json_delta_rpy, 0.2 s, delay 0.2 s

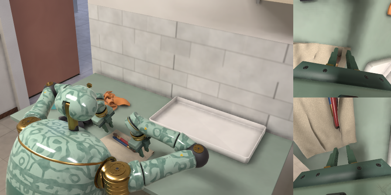R 461 -142 48, 29 -3 -96, 95 -10 29, 26. L 510 118 47, 35 -3 -94, 93 -10 35, 26. Base. Camera -439 -750 972, 72 48 -50, 57 -82 2

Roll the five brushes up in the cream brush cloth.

{"right": {"position": {"x": -16.1, "y": 2.7, "z": 0.2}, "rotation": {"roll": 0.3, "pitch": 4.5, "yaw": 0.0}, "grip": 0.30}, "left": {"position": {"x": -21.0, "y": 1.5, "z": 1.0}, "rotation": {"roll": 0.7, "pitch": 5.8, "yaw": 0.0}, "grip": 0.31}}
